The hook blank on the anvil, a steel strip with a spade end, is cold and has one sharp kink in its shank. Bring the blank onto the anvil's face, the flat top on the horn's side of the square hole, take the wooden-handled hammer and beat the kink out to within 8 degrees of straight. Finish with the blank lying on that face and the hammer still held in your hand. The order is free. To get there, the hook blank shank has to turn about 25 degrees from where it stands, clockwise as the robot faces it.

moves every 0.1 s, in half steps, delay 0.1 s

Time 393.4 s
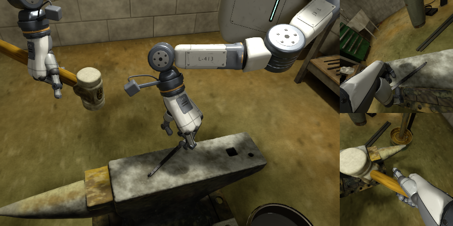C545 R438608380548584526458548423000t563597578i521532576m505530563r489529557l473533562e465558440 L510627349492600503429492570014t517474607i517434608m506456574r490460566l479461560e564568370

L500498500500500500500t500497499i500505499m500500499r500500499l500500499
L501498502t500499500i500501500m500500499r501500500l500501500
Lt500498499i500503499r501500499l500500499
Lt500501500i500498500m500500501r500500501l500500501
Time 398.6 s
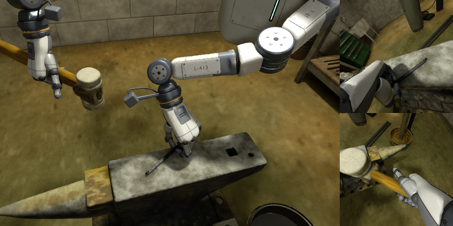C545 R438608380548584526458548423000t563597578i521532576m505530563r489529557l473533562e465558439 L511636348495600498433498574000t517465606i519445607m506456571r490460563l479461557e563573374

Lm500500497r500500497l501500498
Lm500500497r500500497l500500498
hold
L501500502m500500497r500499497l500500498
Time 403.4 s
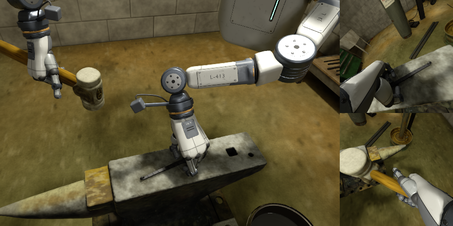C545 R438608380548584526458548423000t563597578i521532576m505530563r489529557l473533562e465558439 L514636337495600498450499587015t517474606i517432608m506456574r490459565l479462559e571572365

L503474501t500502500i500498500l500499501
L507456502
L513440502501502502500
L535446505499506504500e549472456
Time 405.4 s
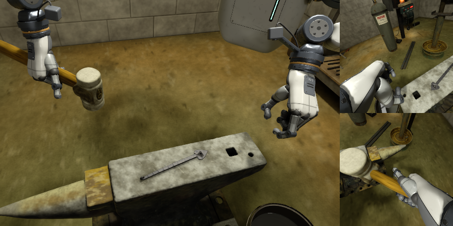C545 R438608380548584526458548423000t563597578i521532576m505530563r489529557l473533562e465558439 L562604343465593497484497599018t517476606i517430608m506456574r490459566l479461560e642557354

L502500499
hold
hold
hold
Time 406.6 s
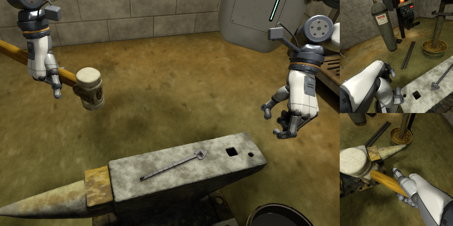C545 R438608380548584526458548423000t563597578i521532576m505530563r489529557l473533562e465558439 L562604343465593497484497599018t517476606i517430608m506456574r490459566l479461560e642557354

done
